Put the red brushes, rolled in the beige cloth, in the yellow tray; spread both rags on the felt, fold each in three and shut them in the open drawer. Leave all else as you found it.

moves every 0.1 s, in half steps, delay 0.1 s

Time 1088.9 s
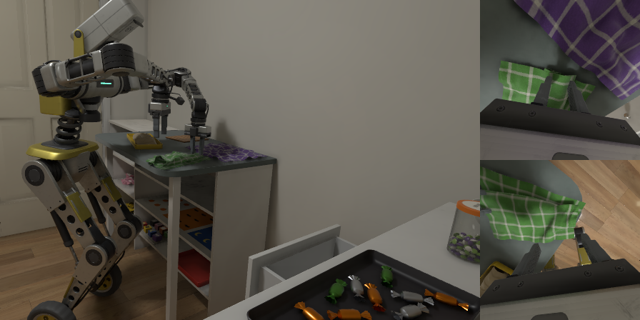C513 R428554574500600500491500400079e413487504 L460579616500600501593500462032e431496675

hold
L500500500
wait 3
L500502500
L500504500
hold
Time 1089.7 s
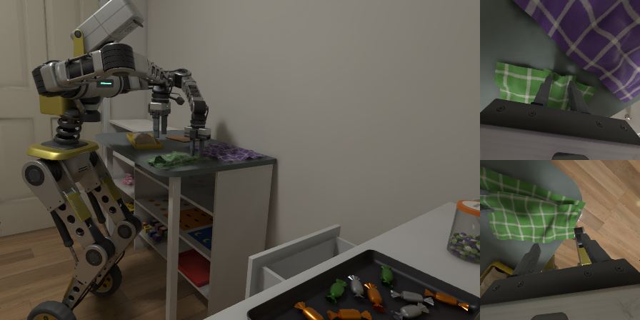C513 R428554574500600500491500400079e413487504 L460582616500600500593500462032e431497675

L500504500
L500506502
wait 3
L500506500500500500490
L500506500500500500490
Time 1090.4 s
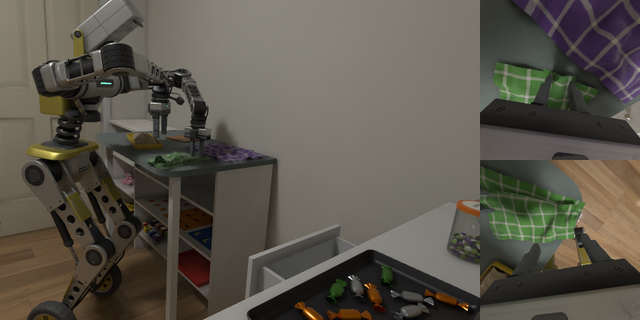C513 R428554574500600500491500400079e413487504 L460582616500600500593500462032e431497675

hold
hold
L500506500500500500492
hold
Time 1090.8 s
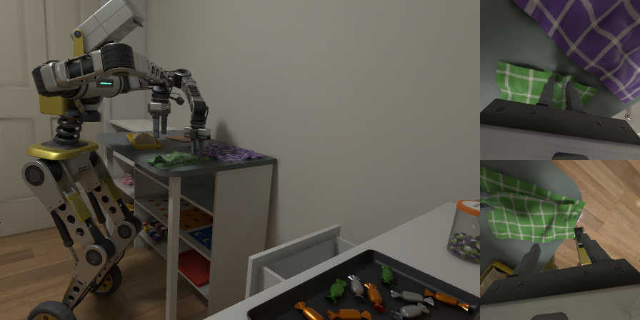C513 R428554574500600500491500400079e413487504 L460582616500600500593500462015e431497675

hold
hold
L500506502500500500493
hold
hold
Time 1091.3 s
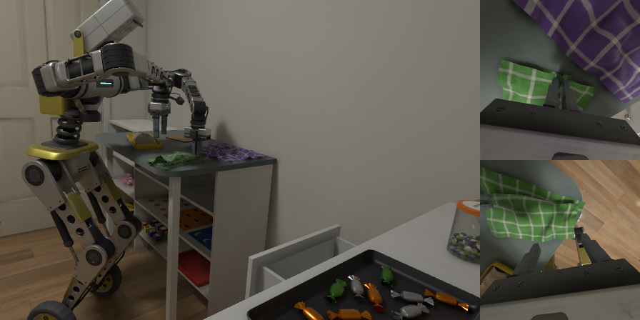C513 R428554574500600500491501400079e413487504 L460582616500600500593500462009e431497675

hold
hold
L500504502
hold
hold
L500506502
hold
hold
hold
hold
hold
hold
hold
hold
hold
hold
hold
hold
L500508502
hold
L500506502
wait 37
L500500500
hold
hold
hold
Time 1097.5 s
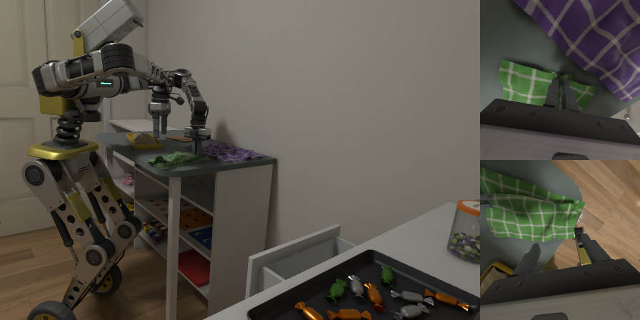C513 R428554574500600500491500400079e413487504 L460582616500600500593500462009e431497675

L500502500500500500504
hold
L500502500500500500497
hold
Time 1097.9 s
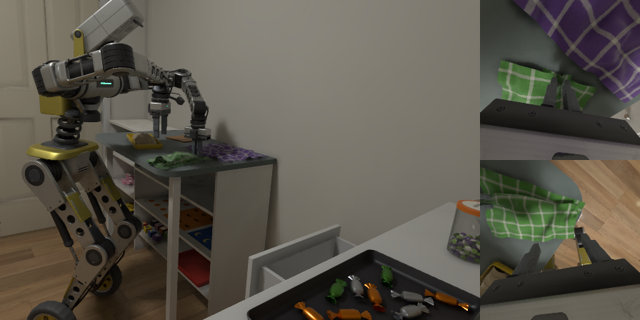C513 R428554574500600500491500400079e413487504 L460582616500600500593500462012e431497675

hold
hold
L500502500500500500497
hold
hold
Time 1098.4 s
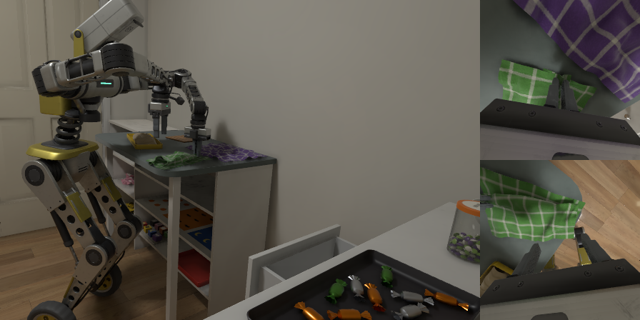C513 R428554574500600500491500400079e413487504 L460582616500600500593500462007e431497675

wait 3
L502496498
L504492499500502500500
L507486497500504500500
L507482495500504500500
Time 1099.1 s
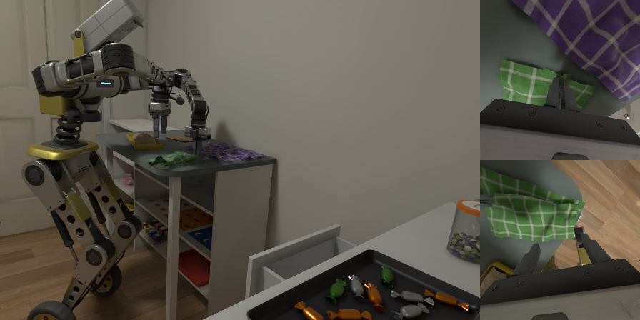C513 R428554574500600500491500400079e413487504 L461581616500600500592500462007e431497675

L507478495500504500500
L507480495
L505488497500502500500
hold
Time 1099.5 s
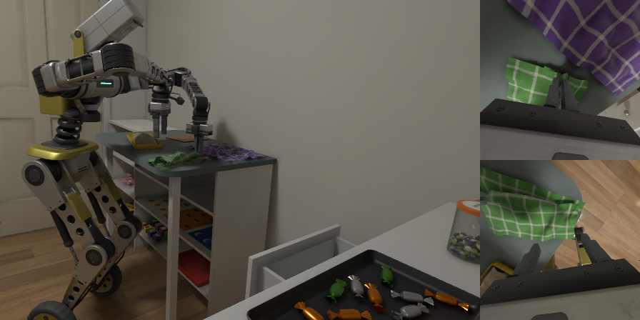C513 R428554574500600500491500400079e413487504 L462577615500600500591500459007e431496674

hold
L510498494500506500500
L517496487500512500500
L520494484500514502500
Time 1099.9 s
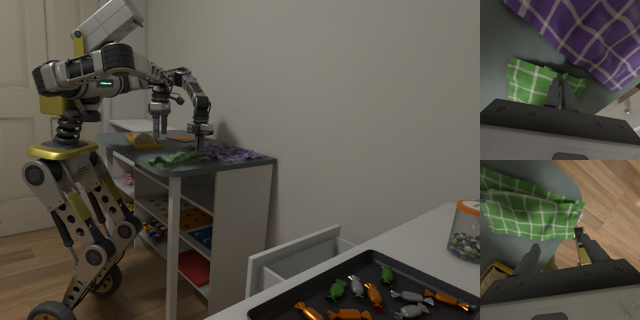C513 R428554574500600500491500400079e413487504 L464576614500600500590500457007e432496674

L520494486500514502500
L517502487502512502500
L513512488503510503500
L513518488505510503500
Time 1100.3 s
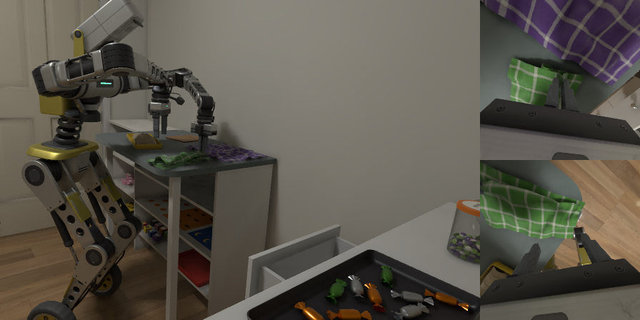C513 R428554574500600500491500400079e413487504 L467576611498600501586502449007e434496669

L512516490505510503500
L508510493
hold
L500500500
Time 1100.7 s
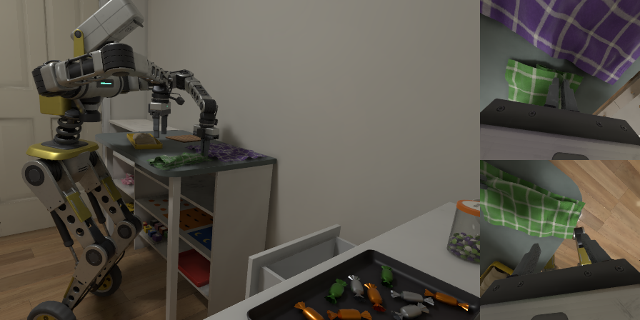C513 R428554574500600500491500400079e413487504 L469579609497600504583505444007e436499665

hold
L500500500500502500500
L502508500498506500500
L502516498496508499505
L505514497
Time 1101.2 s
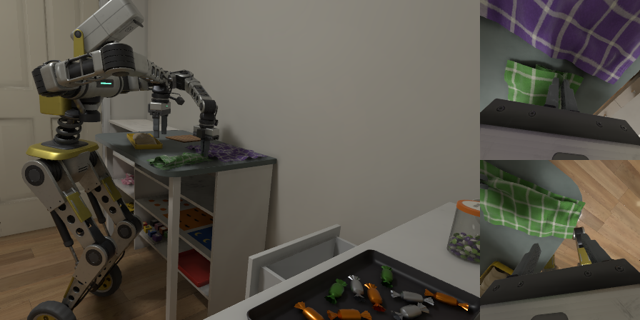C513 R428554574500600500491500400079e413487504 L469580609497600503581504442007e436499665

L508504493498502498511
L508500492497500497500
L508500493497500497511
L509500496
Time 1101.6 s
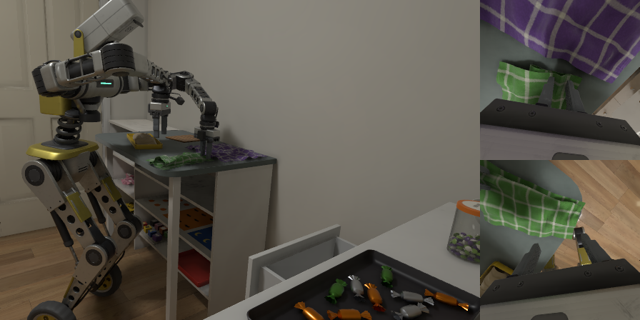C513 R428554574500600500491500400079e413487504 L471581608499600501581502441034e436500664

L508498493498500498500
hold
L502498498
L502488500e498488502
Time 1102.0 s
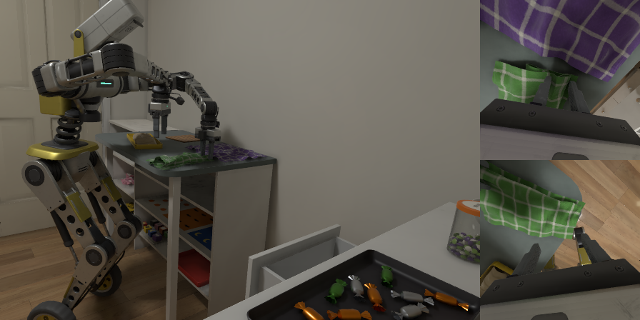C513 R428554574500600500491500400079e413487504 L472581607500600500581500441034e436501664

L500476500e498482502
L500470500e498482502
L500468500
L489462502
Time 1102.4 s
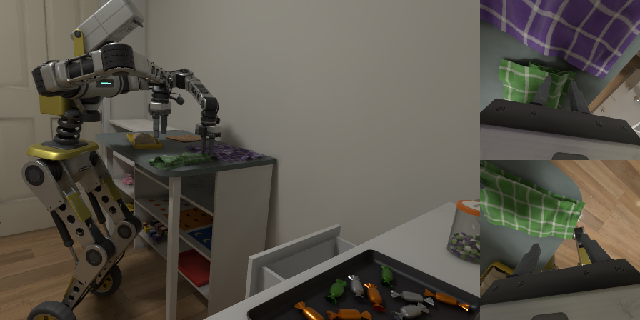C513 R428554574500600500491500400079e413487504 L472576607500600500581500441034e436498664

L477456503500500500497
L470454506
L472456504
L483472502
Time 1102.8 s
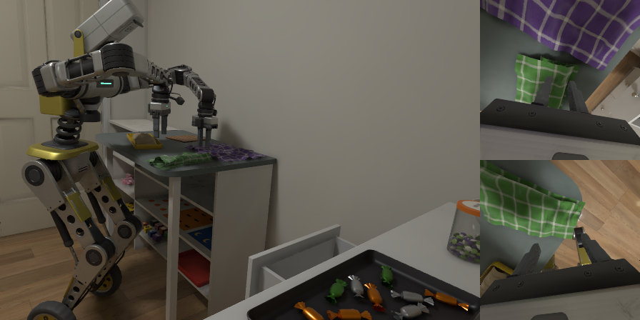C513 R428554574500600500491500400079e413487504 L468567608500600500581500441031e434493668

hold
hold
hold
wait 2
L494526482500498500500
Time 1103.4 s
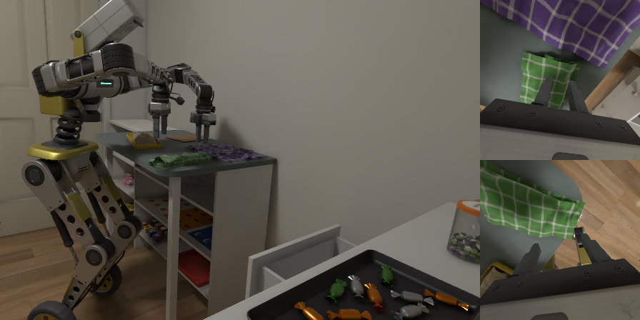C513 R428554574500600500491500400079e413487504 L466564608500600500581500441031e433491669

L487550464500496500500e515516469
L485562458500496500500e516520463
L486560460498496500500
L489552475
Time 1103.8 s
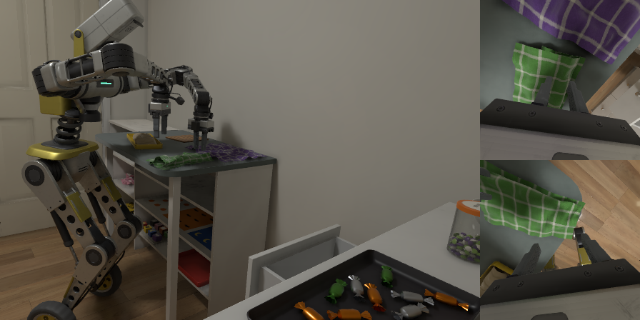C513 R428554574500600500491500400079e413487504 L464573602500600500582500443031e435494664

L496540491500498500500
L500522500
L502510502500500500497
hold
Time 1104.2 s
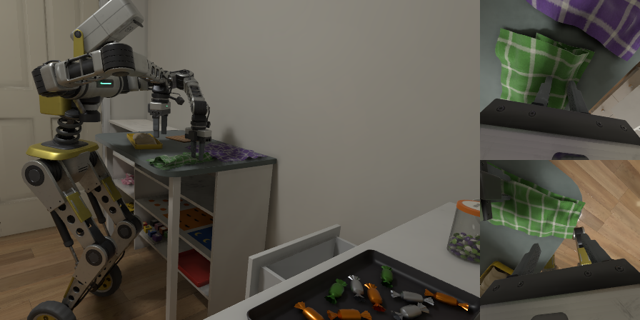C513 R428554574500600500491500400079e413487504 L463581599500600500583500444031e437499660

hold
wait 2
L500502500
L500502500500500500503
L500504500
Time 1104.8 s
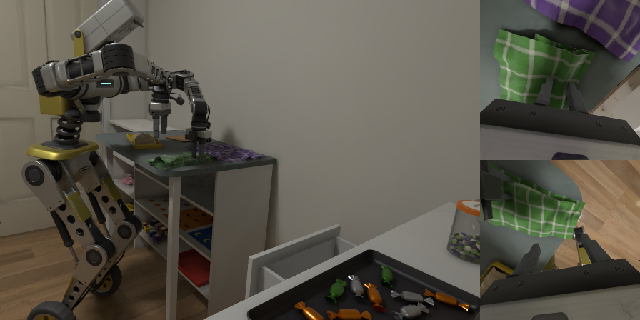C513 R428554574500600500491500400079e413487504 L463582599500600500583500444028e437499660

L500504500500500500497
L500506500
L500506500
L500506500
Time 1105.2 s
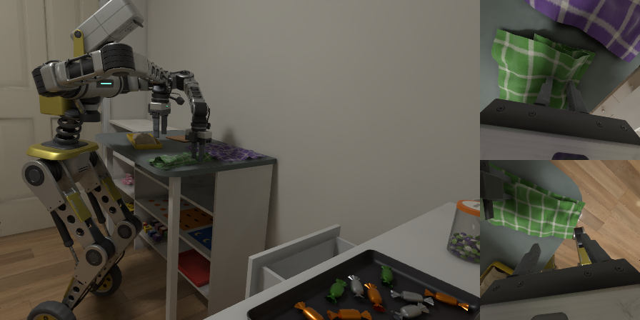C513 R428554574500600500491500400079e413487504 L463582599500600500583500444028e437499660

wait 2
L500506500500500500497
L502506498
L503506497500500500494
L505506497
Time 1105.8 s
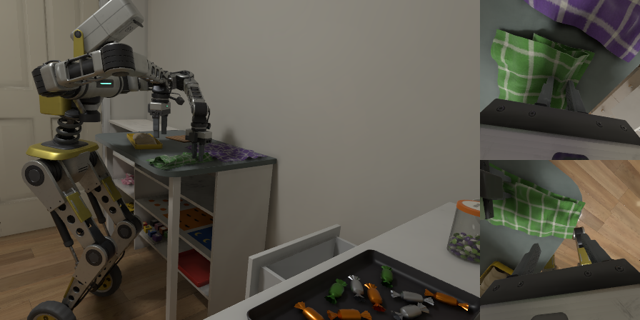C513 R428554574500600500491500400079e413487504 L463582598500600500583500444020e437500660

L505506497500500500495
L505506495
L505506495500500500495
L507506495
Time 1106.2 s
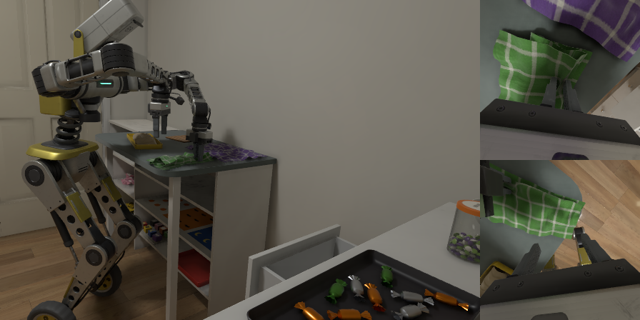C513 R428554574500600500491500400079e413487504 L464582598500600500583500444009e437500659

L507506497500500500495
L507506495
hold
L505506497
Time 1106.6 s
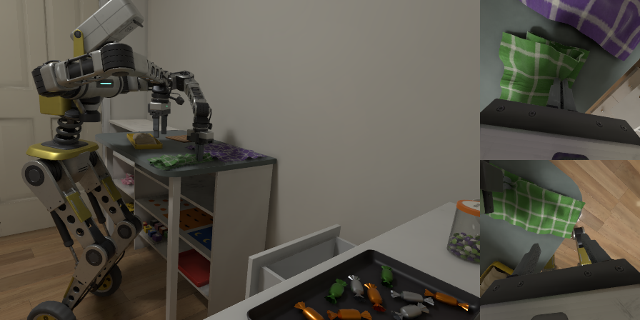C513 R428554574500600500491500400079e413487504 L465582597500600500583500444002e438500658

L502508498
hold
hold
hold
L500490502500502500500
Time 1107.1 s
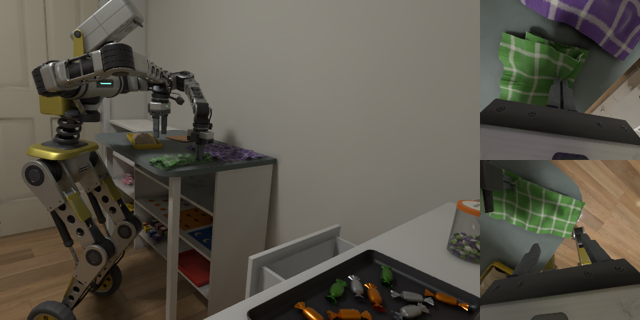C513 R428554574500600500491500400079e413487504 L465582597500600500583500444002e438500658

L499476506500504500500
L497468505500504500500
L496464507500504500500
L492462510502504502500
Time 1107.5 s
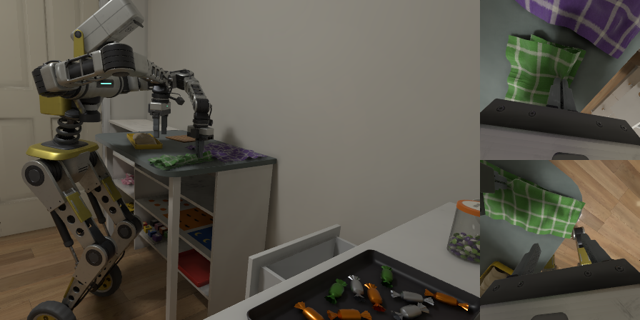C513 R428554574500600500491500400079e413487504 L465578598500600500582500442002e437498659

L487462512502504502500
L485464513503504503500
L485464513503504503500
L485464513503502503500
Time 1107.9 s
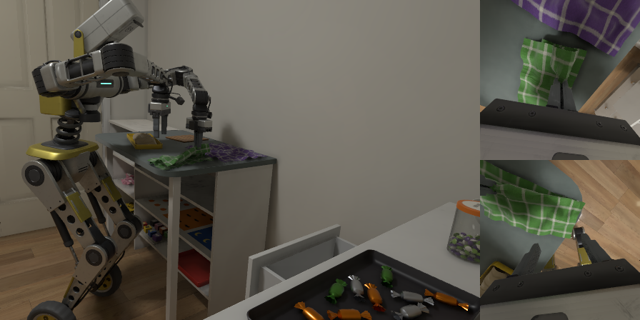C513 R428554574500600500491500400079e413487504 L462569601498600502580502439002e436494663

L485466513503502503500e492476508
L490478508
hold
hold
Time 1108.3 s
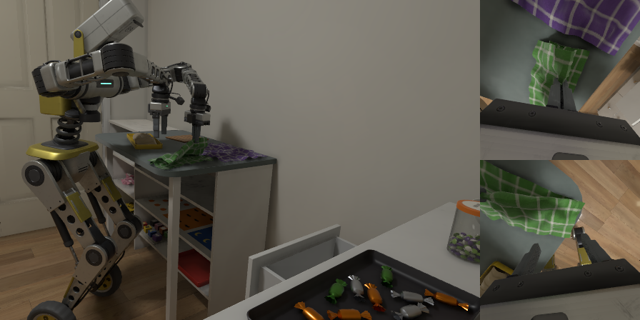C513 R428554574500600500491501400079e413487504 L460563603497600503579504439002e434490665

hold
hold
L510512490507502506500
L521522480512502511500
L524528473514502511500
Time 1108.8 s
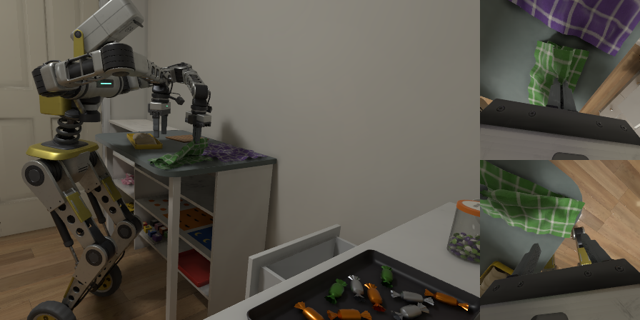C513 R428554574500600500491500400079e413487504 L461565601494600507578509438002e435491663

L524528475512502509500
L516528481510504508500
L513530487508504508500
L511530488507502506500
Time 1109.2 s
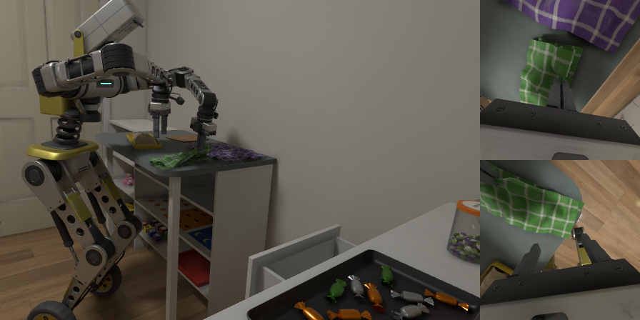C513 R428554574500600500491500400079e413487504 L465571597487598515576520438002e439496650

L511530488507502506500
L506526491
L503524497
L502522498502500500500
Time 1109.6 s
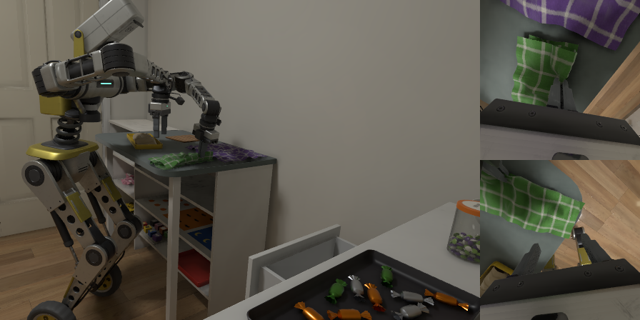C513 R428554574500600500491500400079e413487504 L467577595484597519574525438002e440501642

L502522498
hold
L502506500500500500500
L502506502
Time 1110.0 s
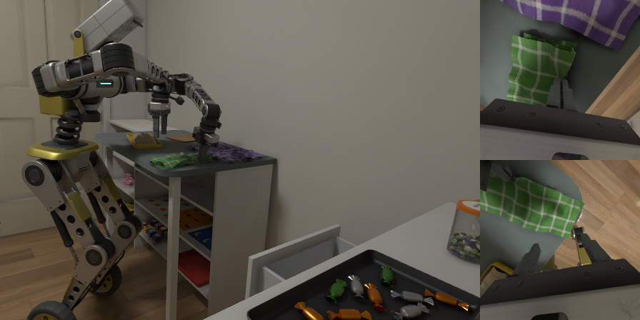C513 R428554574500600501491501400079e413487504 L467580594483597520574526438002e440504640

hold
L501506504500500500507
L503504503
L504502501498500498510
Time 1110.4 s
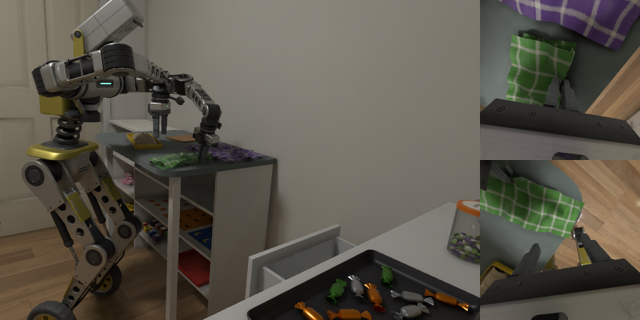C513 R428554574500600500491501400079e413487504 L468580594483597520574526438008e440504640

L505498497497500495500
L507498497495500497500
hold
L502498500498500500503
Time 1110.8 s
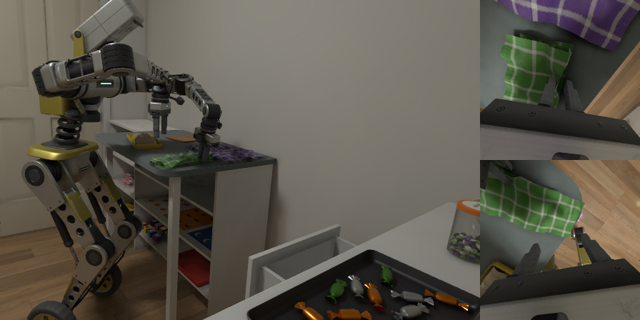C513 R428554574500600500491500400079e413487504 L469580594485597518575523437019e440504641

L500484500497500495500e500484508
L502470498493498492503e498472518
L505464497492498492500e497474524
L503462503491500494512e496474528
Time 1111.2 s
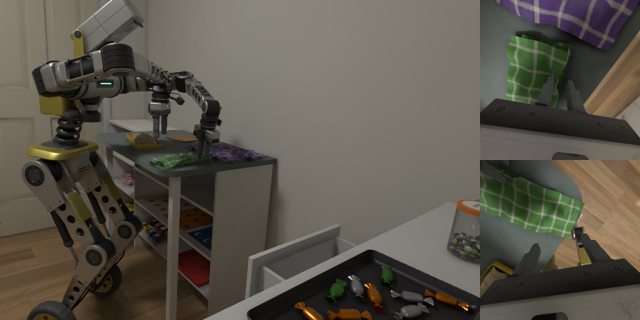C513 R428554574500600500491500400079e413487504 L469577594488598515575519437025e440501644

L501454525489504494500
L496446548489506494512
L493442562490508492500
L493442562492508492512
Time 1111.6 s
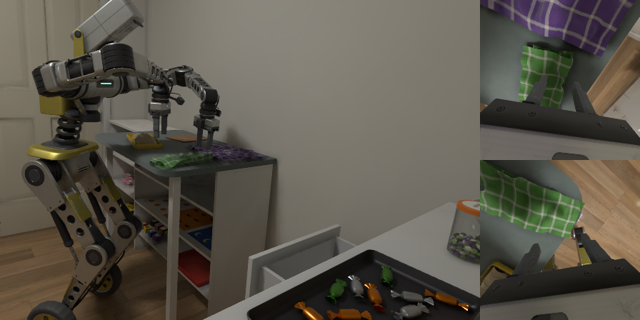C513 R428554574500600501491501400079e413487504 L469566600494600507574509434048e438494655

L493442562491508494500
L491446558491508494500
L494466536
L499488512
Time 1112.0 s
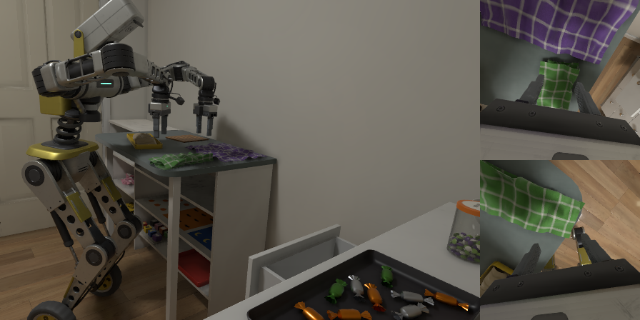C513 R428554574500600500491501400079e413487504 L467554613500600500571500429060e431489672

hold
hold
hold
B501500503
B502500508
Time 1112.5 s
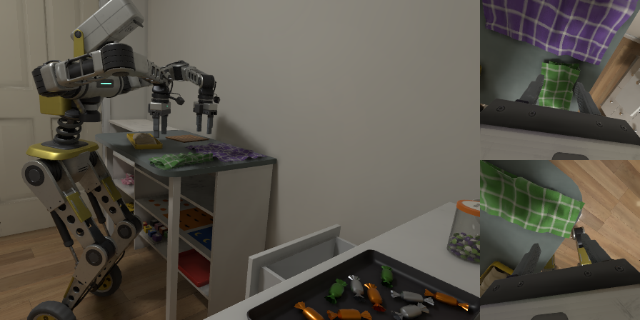C513 R428554574500600500491500400079e413487504 L467554613500600501571500429060e430489674

B503500510
B502500507
hold
hold
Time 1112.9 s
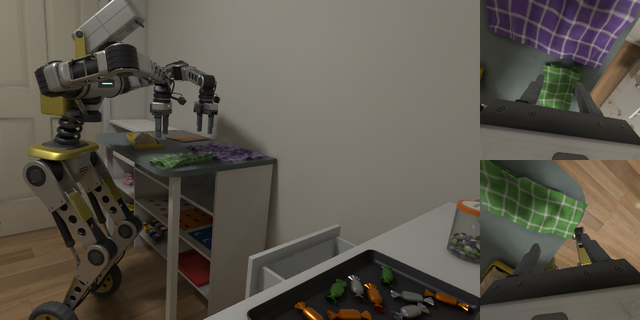C513 R430554576500600500493500400079e416487506 L468554616500600501572501431060e429489675

hold
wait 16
B500500502
B500500512
B500500526
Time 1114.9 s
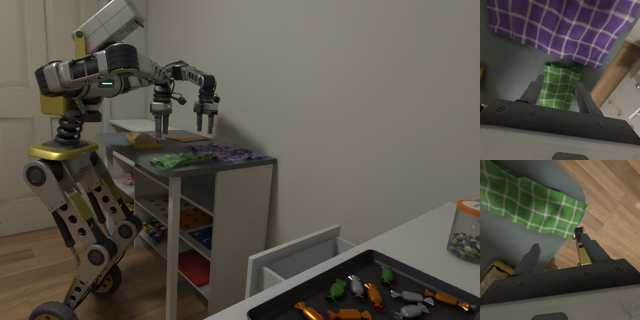C513 R429554576500600500493501400079e416487506 L468554616500600501572501431060e429489676

L500500502 B500500533
R500500502 B500500528
hold
R500500498 L500500498
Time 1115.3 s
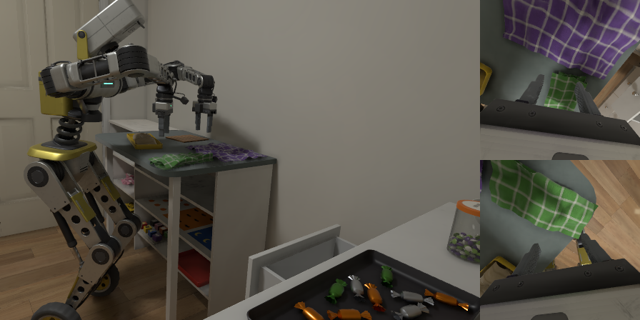C513 R430554583500600500501500400079e422487512 L465554626500600501578501437060e421489682

hold
hold
hold
R527498518500490498494 L527498516503506497496
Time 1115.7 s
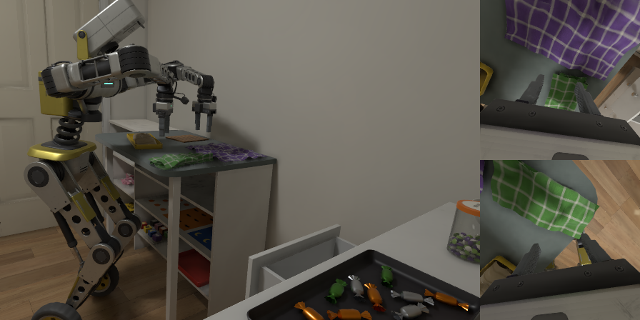C513 R430554583500600500501500400079e423487512 L465554626500600501578501437060e421489682

R552496534503482495488 L556496533505510495492
R564496543503478495500 L569496540506512493500
R562496542504478493494 L567498539506514493496
R562496542504478493500 L567496539508514493500
